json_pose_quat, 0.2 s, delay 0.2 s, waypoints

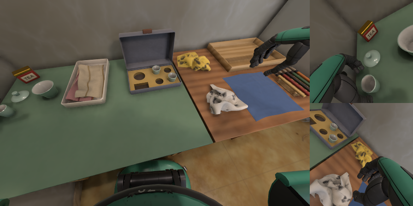R 433 -372 208, 0 0 -100, 93 37 0, 30, tips 15 24 124, 21 69 126, 4 70 125, -13 70 121, -28 72 109. L 426 611 66, -1 0 -100, -87 -49 1, 63, tips 15 -8 124, 24 -85 125, 6 -85 126, -10 -40 66, -22 -39 59. Base. Head -4 44. Camera 181 -6 423, 53 -5 -85, -7 -100 2
{"right": {"position": [0.433, -0.372, 0.208], "rotation": [0.003, 0.562, 0.827, -0.001], "gripper": 0.030, "thumb": [0.015, 0.024, 0.124], "index": [0.021, 0.069, 0.126], "middle": [0.004, 0.070, 0.125], "ring": [-0.013, 0.070, 0.121], "little": [-0.028, 0.072, 0.109]}, "left": {"position": [0.426, 0.611, 0.066], "rotation": [0.002, 0.864, -0.503, -0.002], "gripper": 0.063, "thumb": [0.015, -0.008, 0.124], "index": [0.024, -0.085, 0.125], "middle": [0.006, -0.085, 0.126], "ring": [-0.010, -0.040, 0.066], "little": [-0.022, -0.039, 0.059]}, "base": [0.000, 0.000, 0.000], "head": [-0.069, 0.768]}

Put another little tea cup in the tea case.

{"right": {"position": [0.433, -0.373, 0.207], "rotation": [0.006, 0.562, 0.827, -0.001], "gripper": 0.031, "thumb": [0.015, 0.023, 0.125], "middle": [0.005, 0.071, 0.125], "little": [-0.027, 0.072, 0.109]}, "left": {"position": [0.427, 0.610, 0.053], "thumb": [0.015, -0.007, 0.124], "index": [0.024, -0.086, 0.125], "little": [-0.021, -0.039, 0.060]}, "head": [-0.066, 0.768]}
